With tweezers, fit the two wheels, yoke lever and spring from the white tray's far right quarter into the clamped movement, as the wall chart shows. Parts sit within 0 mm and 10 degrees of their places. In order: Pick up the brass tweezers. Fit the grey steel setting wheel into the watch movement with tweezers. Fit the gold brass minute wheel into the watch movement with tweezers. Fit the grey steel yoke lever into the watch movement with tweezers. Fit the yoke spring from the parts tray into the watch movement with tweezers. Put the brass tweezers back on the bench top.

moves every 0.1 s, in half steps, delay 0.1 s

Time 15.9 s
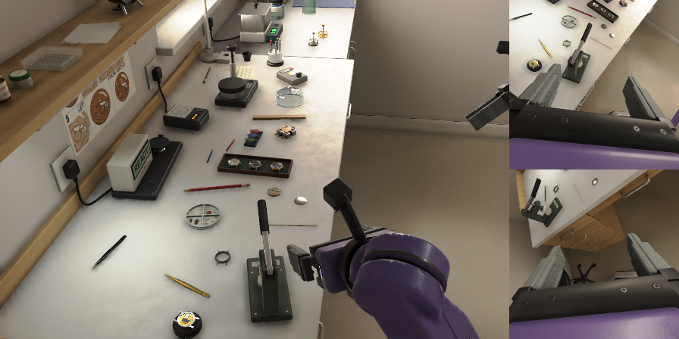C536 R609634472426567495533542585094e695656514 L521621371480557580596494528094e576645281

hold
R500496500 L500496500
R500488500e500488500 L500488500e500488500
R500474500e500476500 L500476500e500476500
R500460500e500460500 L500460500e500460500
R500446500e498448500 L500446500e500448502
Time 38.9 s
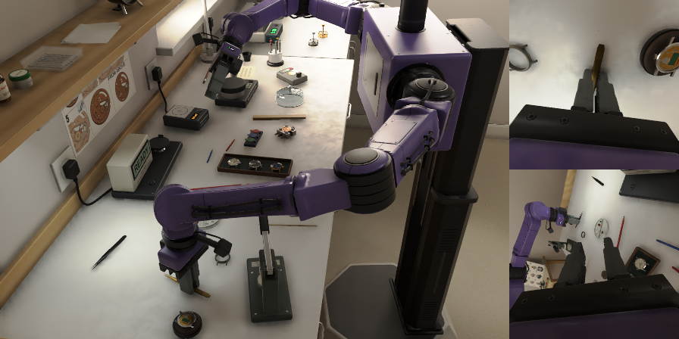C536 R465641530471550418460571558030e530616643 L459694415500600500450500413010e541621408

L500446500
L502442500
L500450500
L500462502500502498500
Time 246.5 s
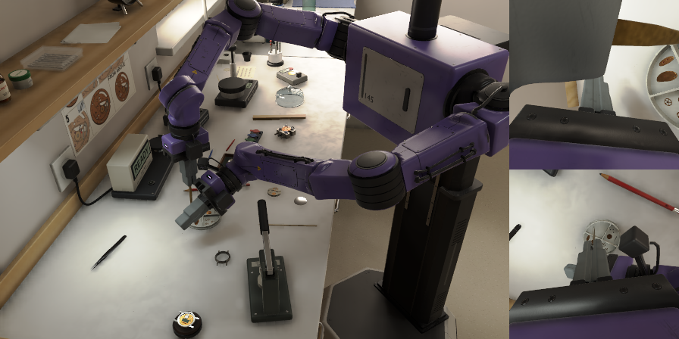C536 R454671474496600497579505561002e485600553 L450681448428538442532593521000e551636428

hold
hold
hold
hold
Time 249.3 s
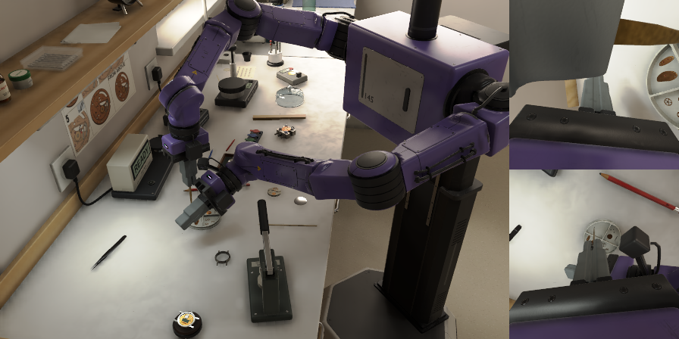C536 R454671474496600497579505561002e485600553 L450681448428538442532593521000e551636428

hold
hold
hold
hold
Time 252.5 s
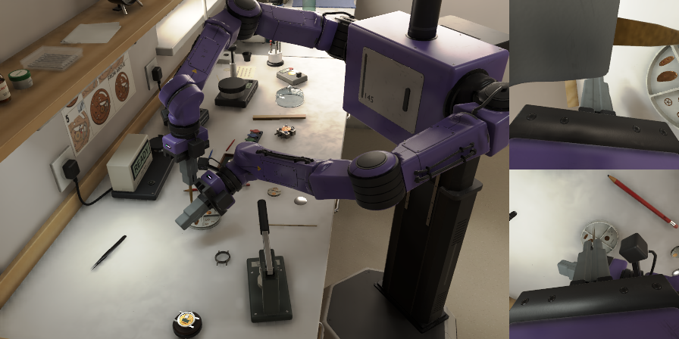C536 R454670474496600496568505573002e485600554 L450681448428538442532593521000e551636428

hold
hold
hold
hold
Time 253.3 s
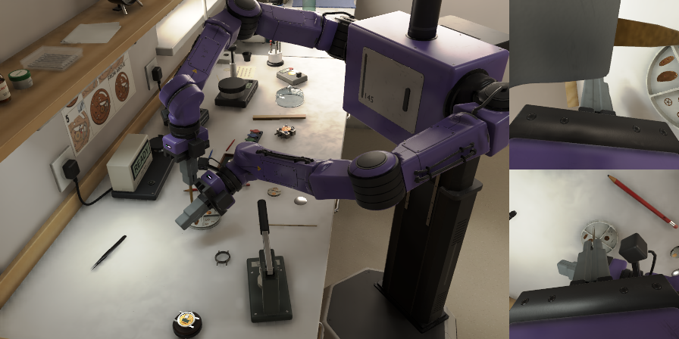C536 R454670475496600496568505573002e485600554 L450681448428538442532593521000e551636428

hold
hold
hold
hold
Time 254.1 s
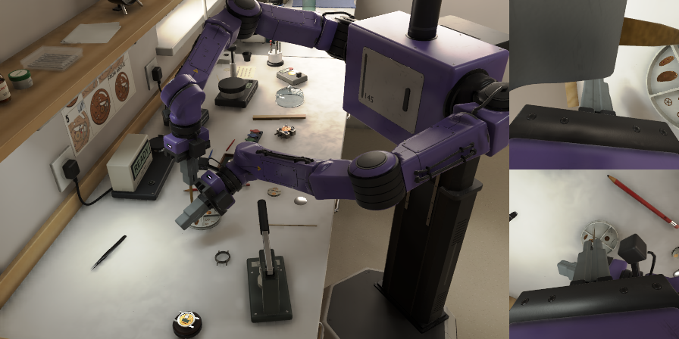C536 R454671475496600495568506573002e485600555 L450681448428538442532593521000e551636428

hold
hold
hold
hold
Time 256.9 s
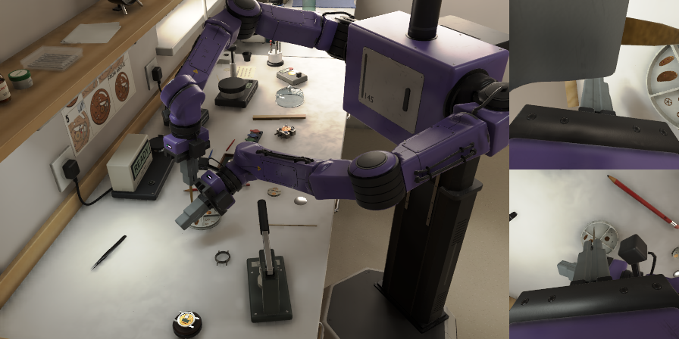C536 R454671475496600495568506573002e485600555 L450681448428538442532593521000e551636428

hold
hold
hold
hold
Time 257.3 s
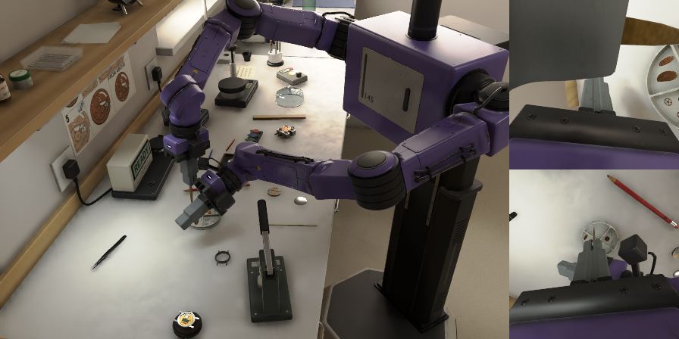C536 R454671475496600495568506573002e485600555 L450681448428538442532593521000e551636428

hold
hold
hold
hold
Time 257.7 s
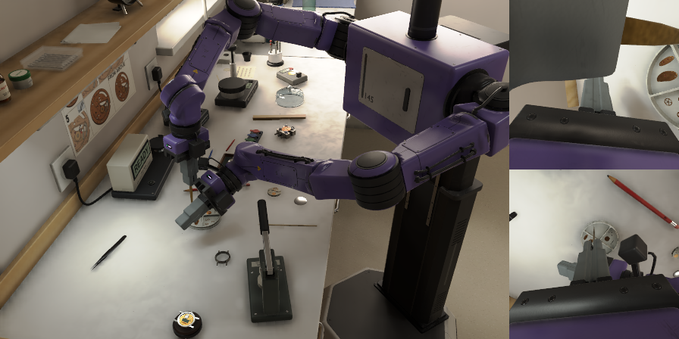C536 R454671475496600495568506573002e485600555 L450681448428538442532593521000e551636428

hold
hold
hold
hold
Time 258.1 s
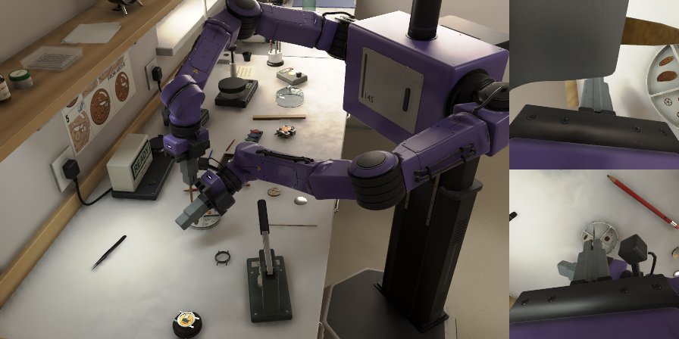C536 R454671475496600495568506573002e485600555 L450681448428538442532593521000e551636428

hold
hold
hold
hold
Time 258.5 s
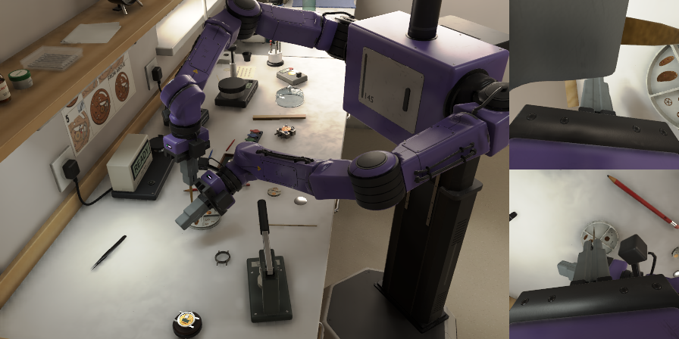C536 R454671475496600495568506573002e485600555 L450681448428538442532593521000e551636428

hold
hold
R500500500500500500492
hold
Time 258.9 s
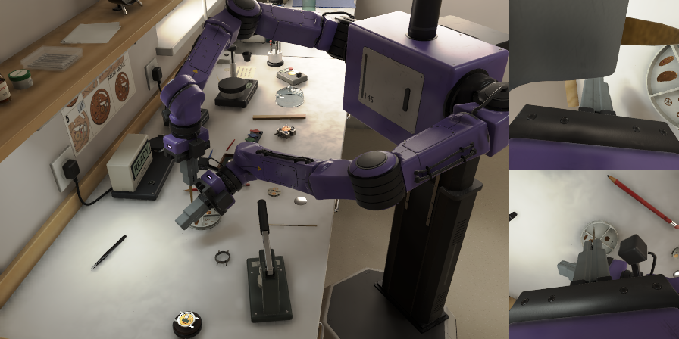C536 R454671475496600495568506573002e485600555 L450681448428538442532593521000e551636428

hold
hold
hold
hold
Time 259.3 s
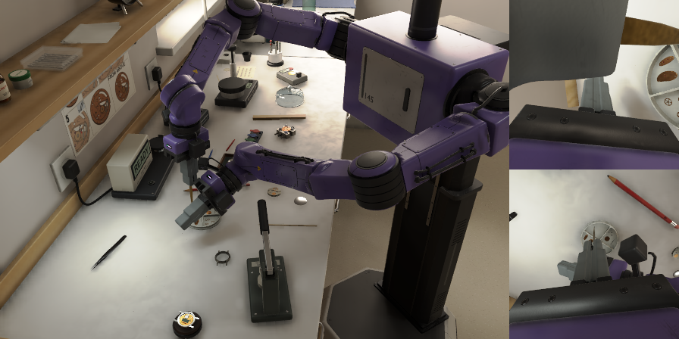C536 R454671475496600495568506573002e485600555 L450681448428538442532593521000e551636428

hold
hold
hold
hold
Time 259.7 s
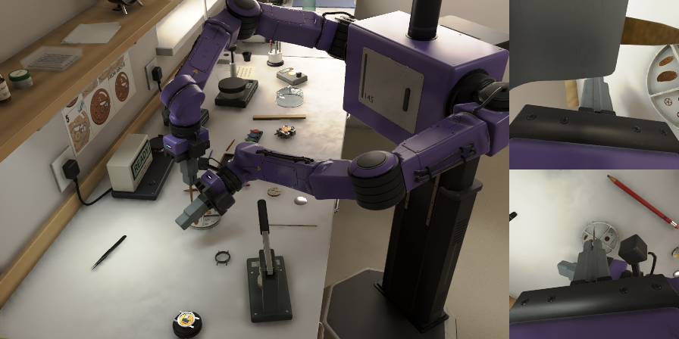C536 R454671475496600495568506573002e485600555 L450681448428538442532593521000e551636428

hold
hold
hold
hold
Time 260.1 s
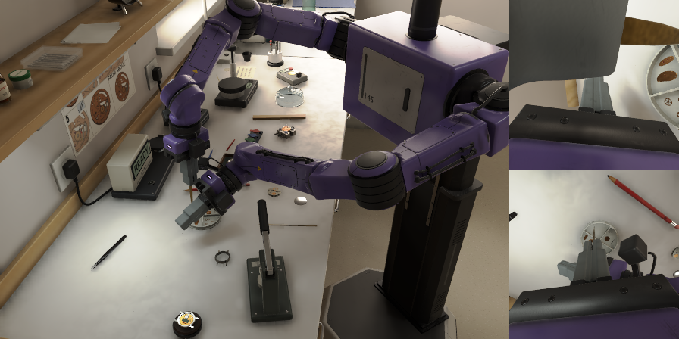C536 R454671475496600495568506573002e485600555 L450681448428538442532593521000e551636428

hold
hold
hold
hold
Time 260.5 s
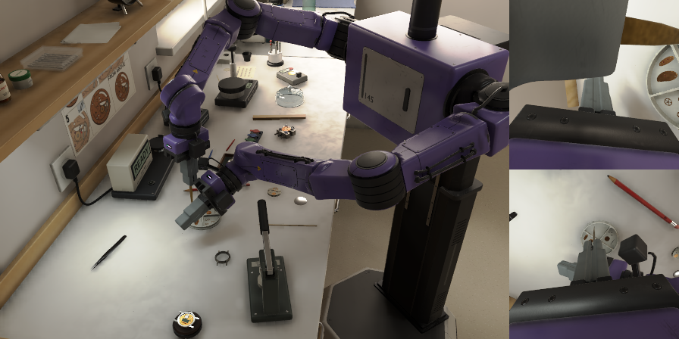C536 R454671475496600495568506573002e485600555 L450681448428538442532593521000e551636428

R500498500
R500496500
hold
hold
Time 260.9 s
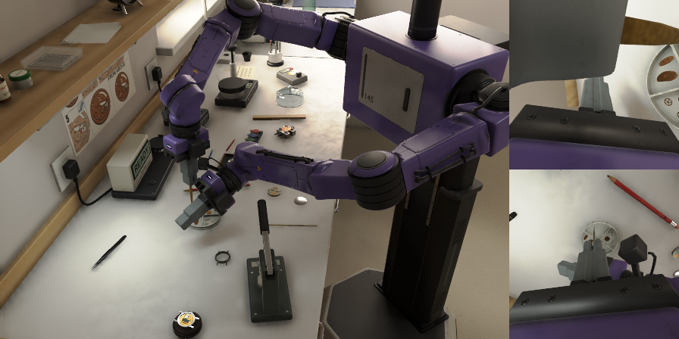C536 R454671475496600495568506573002e485600555 L450681448428538442532593521000e551636428

hold
hold
hold
hold
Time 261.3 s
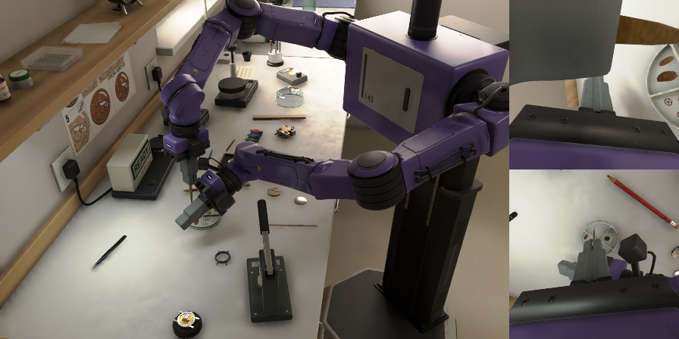C536 R454670475496600495568506573002e485600555 L450681448428538442532593521000e551636428

hold
R502492502 L506480494e507498486
R506484504498498500500 L514462489500502498500e511484472
R520470509494496498500 L530446491498506498500
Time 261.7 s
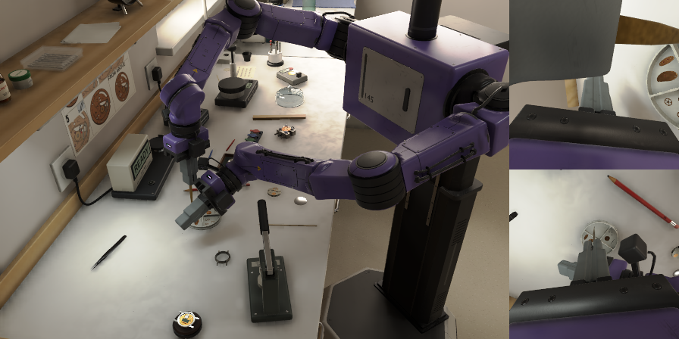C536 R454670475496600495568506573002e485599555 L450680448428538442532593521000e551636426

R537462517490494498500 L546442496498510498500
R551454522488492496500 L564442505496512498500
R561450528486490495500 L575444511496514496500
R565448529484488495500 L581446515496516496500
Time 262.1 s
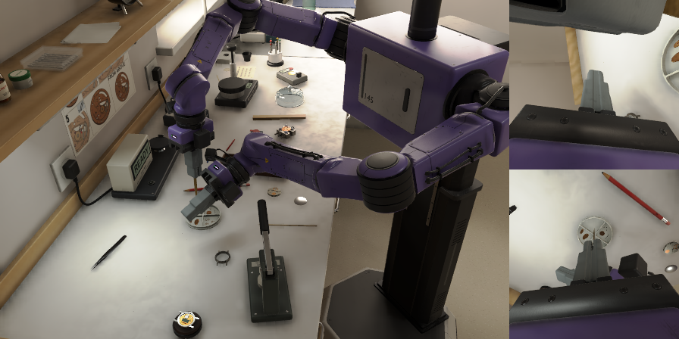C536 R458666477496600491567509574002e485597561 L456672447426538445533592518000e554631420

R567448529482488493500 L581450515496516494500
R569448529482488493500 L579454517496516496500e536462452
R569448529482488493500 L577454517496516496500e536464456
R569448529484488493500 L577454517496516496500e536468458
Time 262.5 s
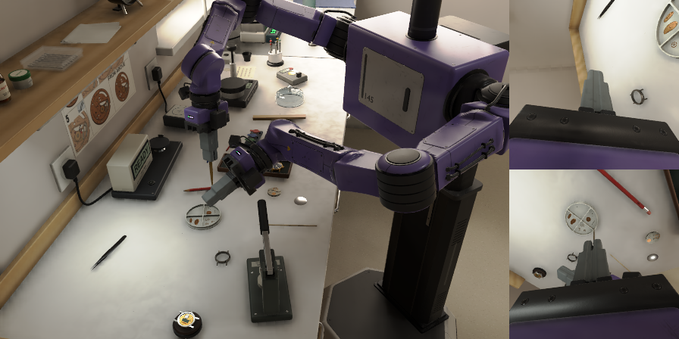C536 R468658481500598482562514577002e486595573 L468664449422538451537592513000e559624411

R567448529484488495500 L573456515496514496500
R567450529484488495500 L555468512
R567450529482488495500 L532482507498506498500
R567450529482488493500
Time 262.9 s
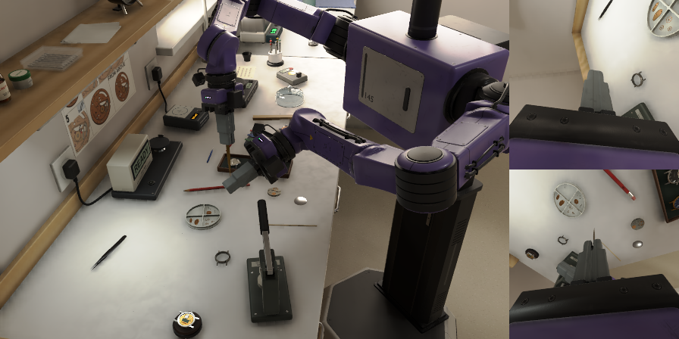C536 R480649486504596472557521579002e489595586 L479657452419539456539592508000e565619405

R563454527484488493500
R547466520488492494500 L500500500
R528480511
hold
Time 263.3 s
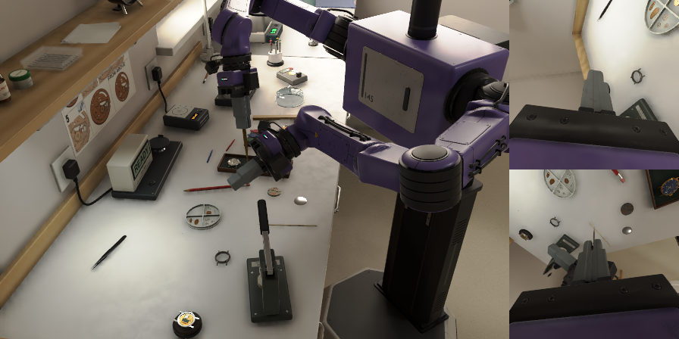C536 R488642490509593464554526580002e491596593 L480657452419539457540592508000e566618404

hold
hold
hold
B500500499
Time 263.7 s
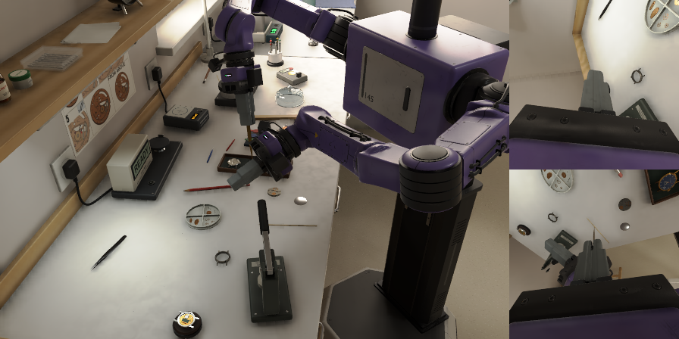C536 R489642490509593464553526580002e491596594 L480657452419539457540591508000e566618404

B497500493
B490500482
B482500470
R504496508 L504496508 B475501461
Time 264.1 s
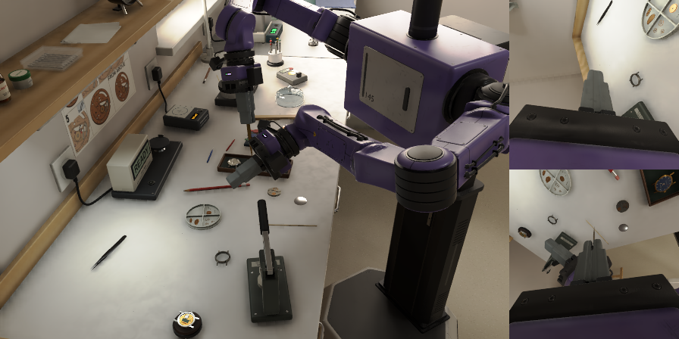C536 R490642496508593464557525578002e499596602 L479657458417539461540591506000e562619409

R506496510 B469501453
B464501445
L502498500 B460501439
B458502431
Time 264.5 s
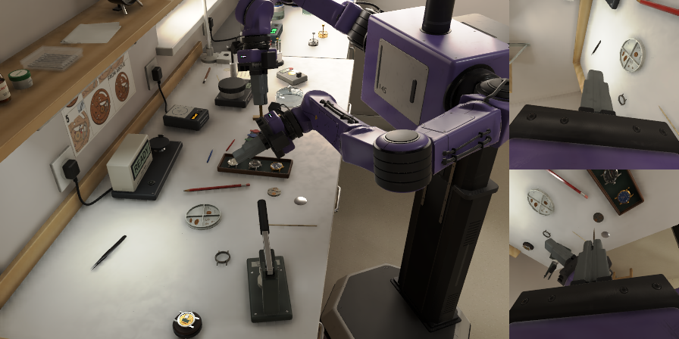C536 R498642518503593463568526569002e520596619 L482657482412539473540591500000e557618419

L502498502 B457502427
L502498504 B457502426
B458502429
R500500498 B461501432
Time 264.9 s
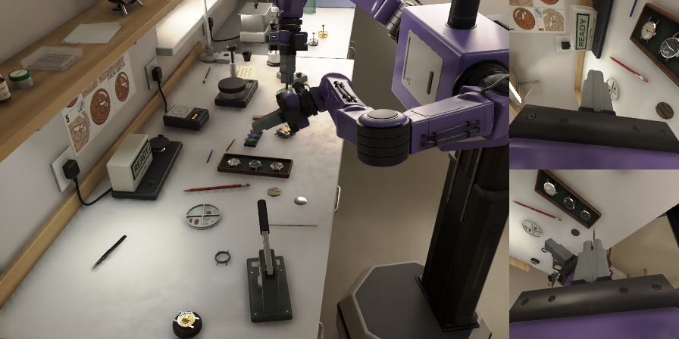C536 R520642550493593463582526550002e570596645 L495657520408539495539591490000e552618442

B465501440
B471500448
B477500458
R496500498 L496502496 B484500470
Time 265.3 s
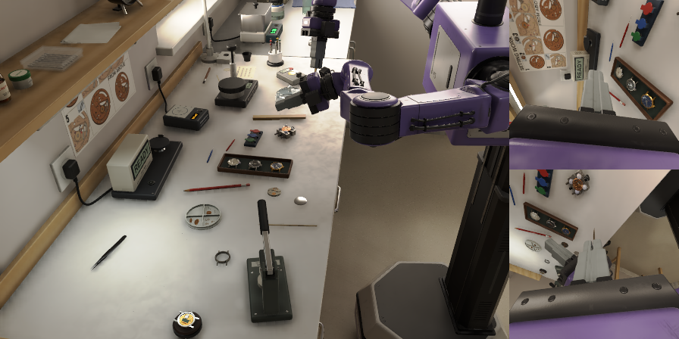C536 R537641567487593465589526537002e596596652 L508656541408539509537592484000e552618453

R496502496 B491499482
hold
R494502494
L496502496
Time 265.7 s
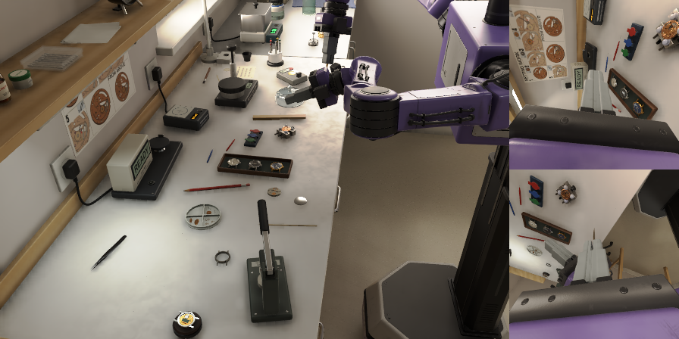C536 R544642572486593465591526532002e607596654 L513657547409539514536592482000e553618458

hold
hold
hold
L500500500
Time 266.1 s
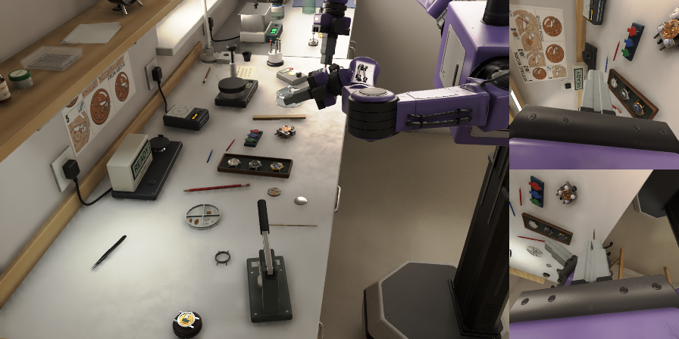C536 R543642572486593465591526532002e607596654 L513657547409539515536592482000e552618458

hold
hold
hold
hold
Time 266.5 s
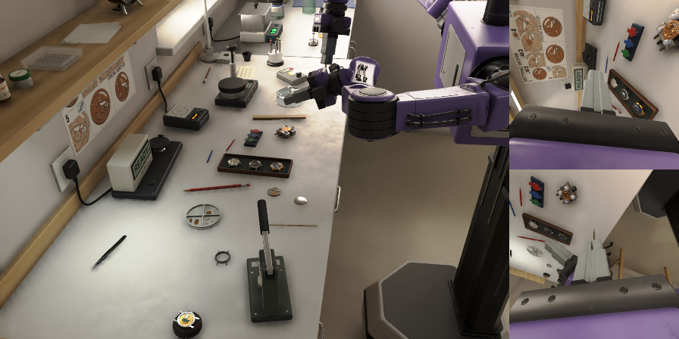C536 R543642572486593466591526532002e607596654 L513657547409539515536591482000e552618458

R478512501508496498500 L478516499 B500500500
R454526500518492495500 L454536496
R434540499524488493500 L434552495
R424546497528486491500 L426560493
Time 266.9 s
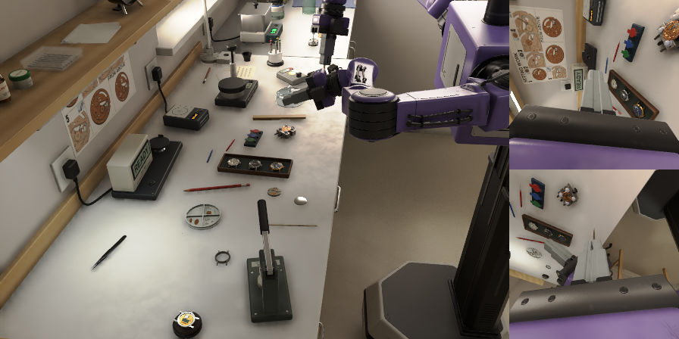C536 R541643573487594468591524534002e604595652 L511658548409539515536592482000e552620458

R422548497530484491500 L424560493500502500500
R424546499530484493500 L428558495
R426546501530484493500 L436556499e504544502
R426548499528486493500 L446552504500502500500
